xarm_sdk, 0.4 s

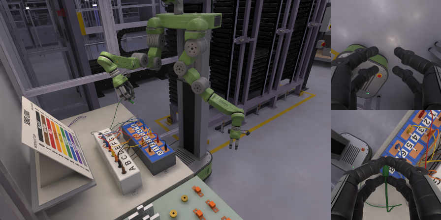R 517 68 1096, -23 40 -88, 87 50 0, 0, tips 19 -5 147, 18 5 148, -18 8 147, -18 -10 147. L 4 490 669, 0 1 -100, 89 46 0, 24, tips 18 20 146, 18 -20 147, -18 -20 147, -18 20 147. Base. Camera 1034 1013 1586, -56 -67 -49, -75 66 -6
right.set_servo_cartesian([516.6, 67.8, 1095.7, -179.9, -27.8, 119.9])
right.set_gripper_position(0)
right.move_thumb(18.5, -5.0, 147.4)
right.move_index(18.4, 5.5, 147.9)
right.move_middle(-18.4, 7.6, 146.7)
right.move_ring(-18.4, -9.6, 147.5)
left.set_servo_cartesian([3.9, 489.9, 669.4, 179.9, -0.4, 117.7])
left.set_gripper_position(159)
left.move_thumb(18.5, 19.8, 146.5)
left.move_index(18.4, -19.7, 146.6)
left.move_middle(-18.4, -19.8, 146.6)
left.move_ring(-18.4, 19.7, 146.6)
base.move(0.0, 0.0, 0.0)

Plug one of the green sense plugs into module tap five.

right.set_servo_cartesian([540.0, 124.5, 1096.2, -180.2, -9.3, 136.8])
right.move_thumb(18.5, 7.4, 141.6)
right.move_index(18.4, -13.1, 138.7)
right.move_middle(-18.4, -8.8, 139.2)
right.move_ring(-18.4, 8.6, 139.0)
left.set_servo_cartesian([3.9, 490.2, 669.1, 179.9, -0.4, 117.7])
left.set_gripper_position(157)
left.move_index(18.4, -19.6, 146.6)
left.move_middle(-18.4, -19.7, 146.5)
left.move_ring(-18.4, 19.4, 146.5)
base.move(0.0, 0.1, 0.0)
